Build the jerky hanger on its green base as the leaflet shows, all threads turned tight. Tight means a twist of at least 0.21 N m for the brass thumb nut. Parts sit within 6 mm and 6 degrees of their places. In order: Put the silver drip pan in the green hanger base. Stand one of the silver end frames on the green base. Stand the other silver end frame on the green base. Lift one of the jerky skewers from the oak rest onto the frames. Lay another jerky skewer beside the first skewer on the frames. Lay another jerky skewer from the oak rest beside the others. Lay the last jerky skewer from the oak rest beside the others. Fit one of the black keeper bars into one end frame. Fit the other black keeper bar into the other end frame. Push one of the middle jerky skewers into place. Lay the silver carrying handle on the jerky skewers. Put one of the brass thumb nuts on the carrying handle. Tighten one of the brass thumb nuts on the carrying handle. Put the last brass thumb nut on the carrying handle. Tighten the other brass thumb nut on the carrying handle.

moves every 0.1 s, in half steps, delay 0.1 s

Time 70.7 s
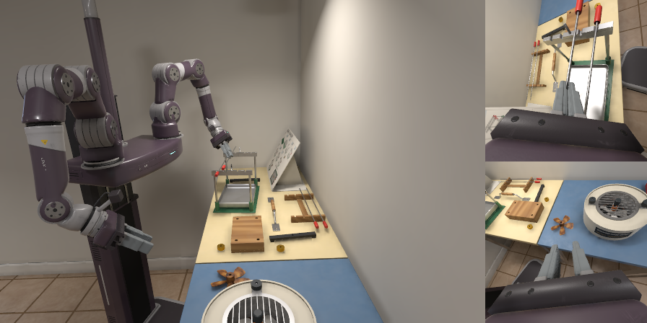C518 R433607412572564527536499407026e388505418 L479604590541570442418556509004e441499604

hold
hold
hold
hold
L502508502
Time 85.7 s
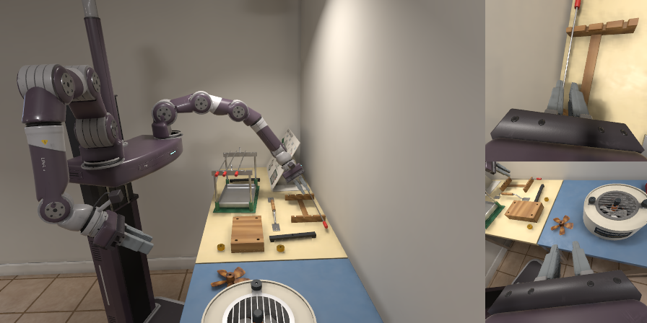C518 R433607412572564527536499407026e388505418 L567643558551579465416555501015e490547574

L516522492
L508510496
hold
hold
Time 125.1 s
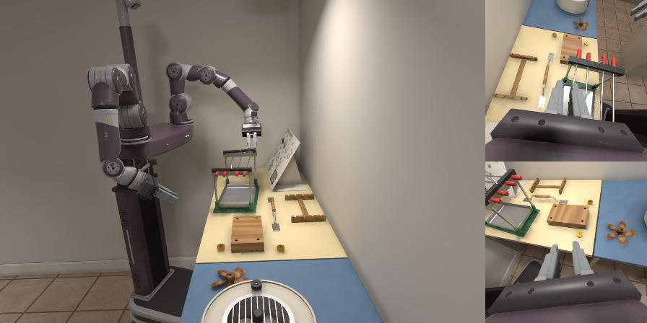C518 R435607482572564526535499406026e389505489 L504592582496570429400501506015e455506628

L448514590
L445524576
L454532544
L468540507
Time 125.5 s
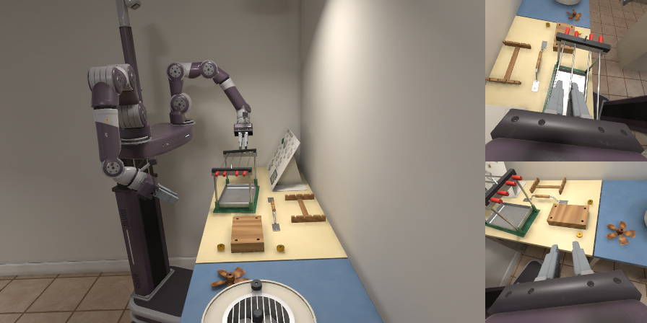C518 R435607482572564526535499406026e389505489 L493595599495570429400500507015e455499637

L483538487
L491528482
L496514490
L498504498
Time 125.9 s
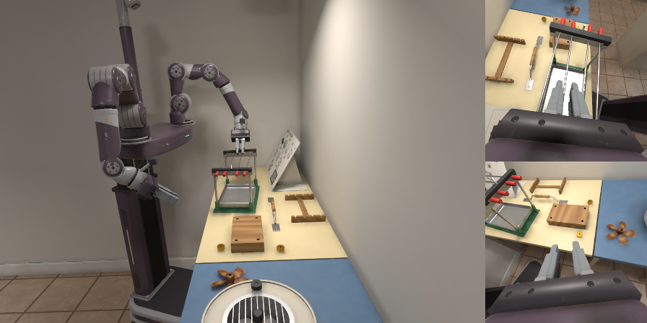C518 R435607482572564526535499406026e389505489 L490602597494571430400499508015e457503637

hold
hold
hold
L500508490500500498500
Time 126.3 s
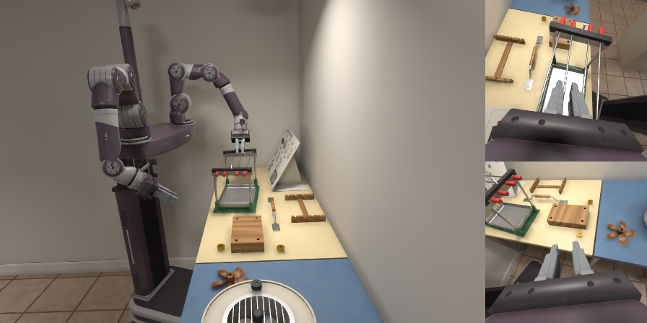C518 R434607482572564526535499406026e389505489 L490603597494571430400499507015e457503636

L501518480
L501524474
L499524474e517514485
L497520482e516510489
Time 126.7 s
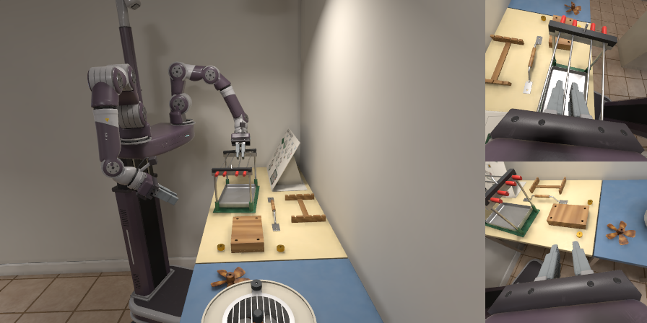C518 R434607482572564526535499406026e389505489 L490607592495571430400500508015e458506634

L498512490e508508494
L498506496e502504498
L498502500500500498500e500502500
L498500500
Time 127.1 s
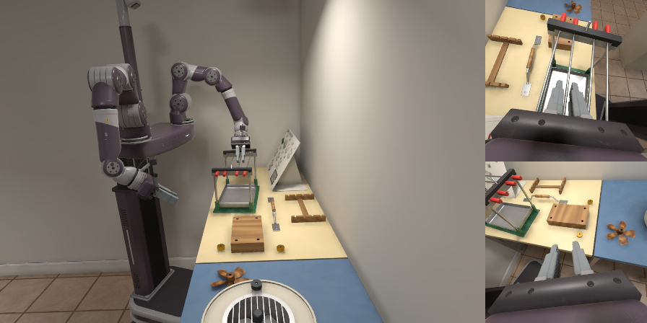C518 R435607482572564526535499406026e389505489 L490610589495571430400500508015e460508632

hold
hold
L498498502500500500485
hold
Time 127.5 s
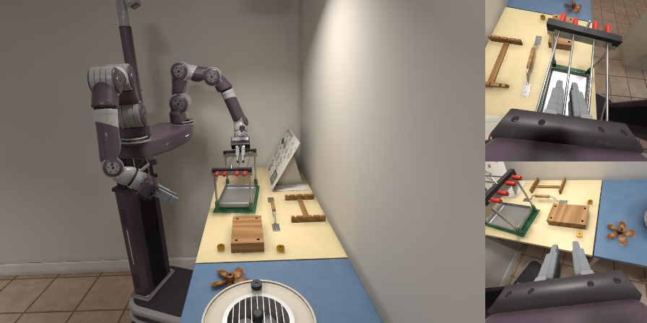C518 R435607482572564526535499406026e389505489 L490610589495571430400501508015e460508632

hold
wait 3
L500498502
L502498500
L502498500500502500500
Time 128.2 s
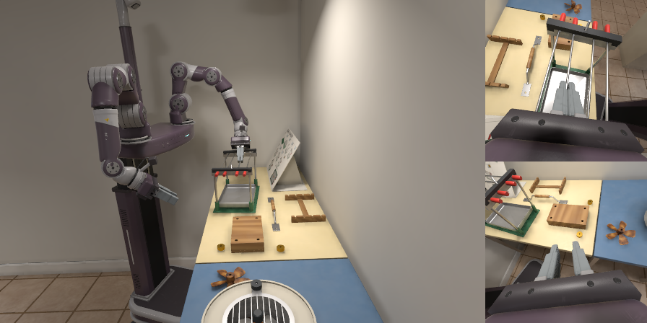C518 R435607482572564526535499406026e389505489 L490610589495571430400501508004e460508632

L502498500
L502500498500502500500
L502500498
L502498498500502500500
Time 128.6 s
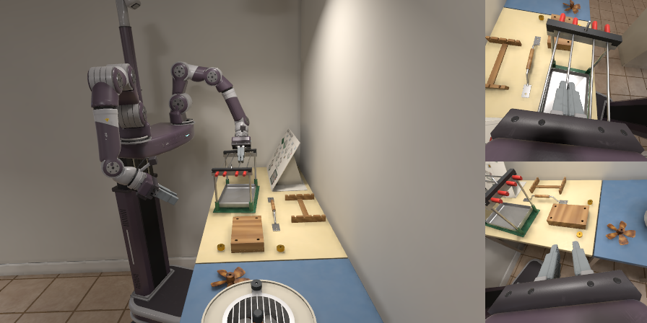C518 R435607482572564526535499406026e389505489 L491610588493571430400500510004e461508632

hold
L502498500500502500500
hold
L500498500
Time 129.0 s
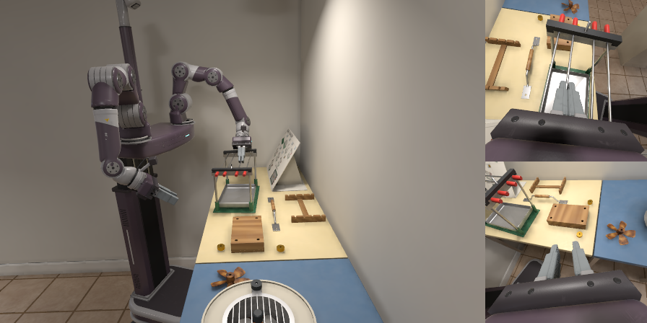C518 R435607482572564526535499406026e389505489 L491610588492571430401500512004e462509631

L498500500498500500500
hold
L498500502498500500500
L498500502496500500500
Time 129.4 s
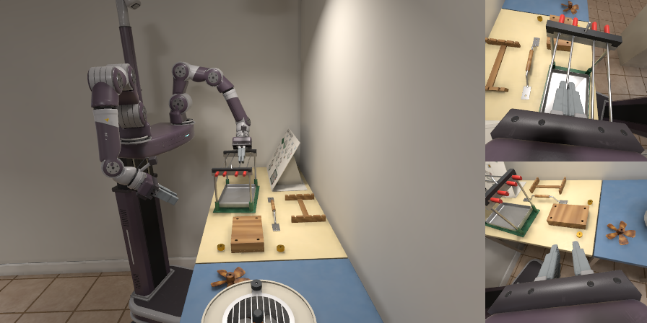C518 R435607482572564526535499406026e389505489 L491610588492571430401500512004e462509631

hold
L500500502
hold
hold
hold
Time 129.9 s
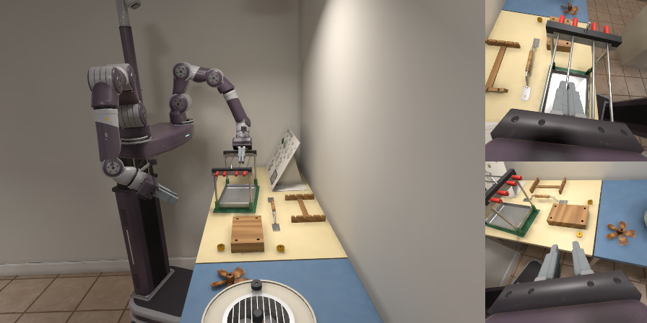C518 R435607482572564526535499406026e389505489 L491610588492570429401500512004e463510632

hold
L498498504500500498511
hold
L498498502
hold
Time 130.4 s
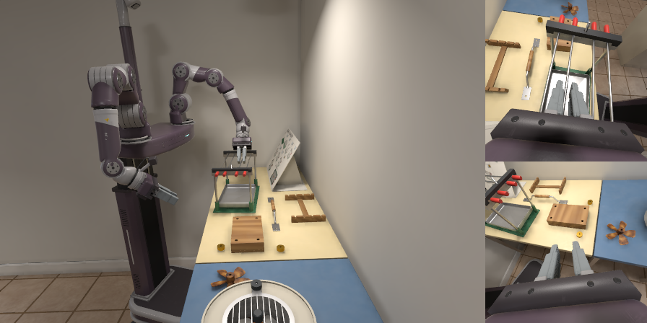C518 R435607482572564526535499406026e389505489 L491610588492570429401501512015e462510632

L500492508
L501478524
L505458536500500500521
L512436540500498502500
L523428513502498502500
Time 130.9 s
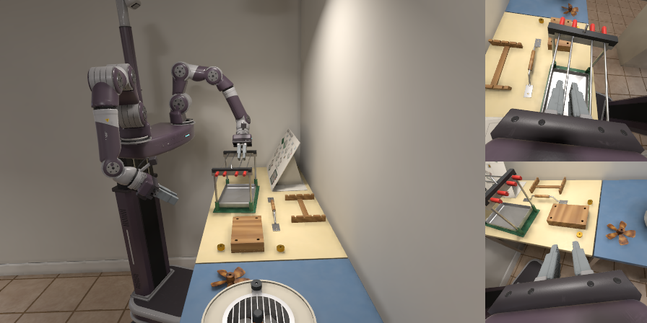C518 R435607482572564526535499406026e389505489 L492605592493570429401501512020e461506634

L535434467
L547448430504498500500
L557466414504496500500
L563490413504496500500
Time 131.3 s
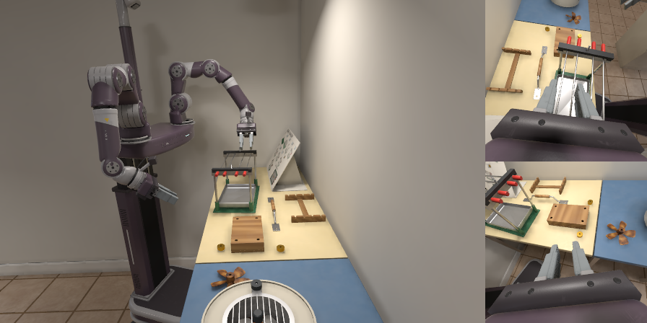C518 R434607482572564526535499406026e389505489 L500592587494572430400501510036e459498631

L567516419504496500500
L563544433502496500500
L558570450502494498500
L547590464504494498500
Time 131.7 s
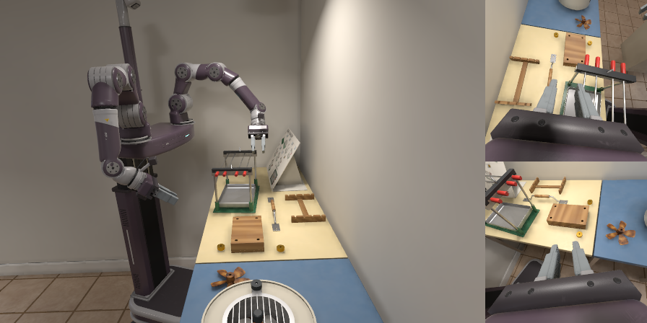C518 R435607482572564526535499406026e389505489 L513595569494574433400499508036e469505621

L535600477504494498500
L527606485504494498500
L523608485504494498500
L517604483
